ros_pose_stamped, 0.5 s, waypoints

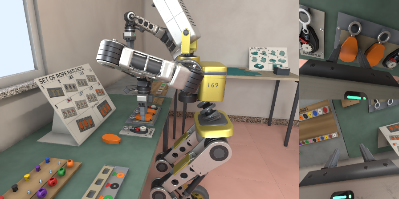R 390 -329 313, 0 0 -100, 9 100 0, 62. L 247 55 31, 0 0 -100, -6 -100 0, 49. Base. Camera 104 984 425, 12 -94 -31, -99 -12 0
right_pose: {position: {x: 0.3899, y: -0.3290, z: 0.3134}, orientation: {x: 0.044, y: 0.999, z: 0.001, w: 0.001}}
right_gripper: {position: 0.0622}
left_pose: {position: {x: 0.2472, y: 0.0546, z: 0.0309}, orientation: {x: -1.000, y: 0.029, z: -0.002, w: 0.002}}
left_gripper: {position: 0.0492}
base: {forward: 0.0000, left: 0.0000, turn_left: 0.000}

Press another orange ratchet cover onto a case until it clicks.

right_pose: {position: {x: 0.3900, y: -0.3290, z: 0.3135}, orientation: {x: 0.044, y: 0.999, z: 0.000, w: 0.000}}
left_pose: {position: {x: 0.2473, y: 0.0545, z: 0.0296}, orientation: {x: -1.000, y: 0.029, z: 0.000, w: 0.001}}
left_gripper: {position: 0.0391}
base: {forward: -0.0002, left: 0.0001, turn_left: 0.000}
